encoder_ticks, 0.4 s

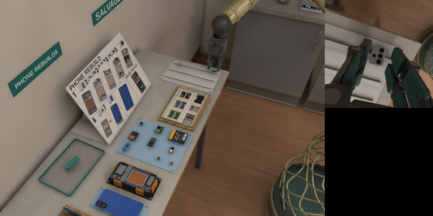R joints 130 41 43 107 -66 -66 -31, 723 -234 898, 1 0 -100, -98 18 -1, 35. Torso joints 521. Base. Camera 720 1119 1904, 14 -70 -70, -98 -20 0
3525,2517,2539,3267,1299,1298,1693,35,521,0,0,2048

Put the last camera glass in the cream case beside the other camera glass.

3515,2513,2533,3268,1291,1312,1692,35,521,0,0,2048
